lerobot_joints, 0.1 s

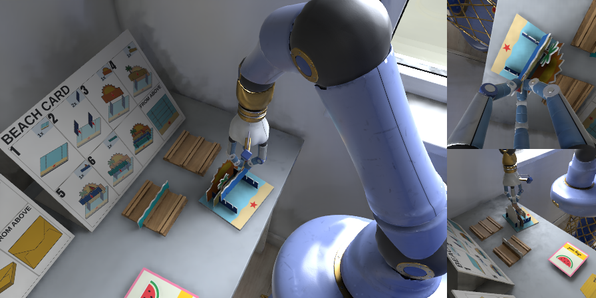R joints -24 29 -40 122 36 46 -48, 425 -35 101, -5 13 -99, 99 12 -3, 0, tips 0 -9 146, 5 4 146, -6 4 145. Torso joints 542. Camera 112 352 796, 43 -43 -79, -71 -70 0
{"j1.pos": -23.5, "j2.pos": 29.4, "j3.pos": -39.9, "j4.pos": 121.6, "j5.pos": 36.1, "j6.pos": 45.9, "j7.pos": -48.1, "grip.pos": 0, "thumb_x.pos": 0.0, "thumb_y.pos": -8.6, "thumb_z.pos": 146.2, "index_x.pos": 5.4, "index_y.pos": 4.3, "index_z.pos": 145.8, "middle_x.pos": -6.0, "middle_y.pos": 4.3, "middle_z.pos": 145.4, "t1.pos": 541.6}

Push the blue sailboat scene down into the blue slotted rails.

{"j1.pos": -22.8, "j2.pos": 30.2, "j3.pos": -39.1, "j4.pos": 121.8, "j5.pos": 37.1, "j6.pos": 44.7, "j7.pos": -49.0, "grip.pos": 0, "thumb_x.pos": 0.0, "thumb_y.pos": 4.5, "thumb_z.pos": 139.0, "index_x.pos": -7.7, "index_y.pos": -4.8, "index_z.pos": 136.0, "middle_x.pos": 7.6, "middle_y.pos": -4.6, "middle_z.pos": 135.8, "t1.pos": 541.7}
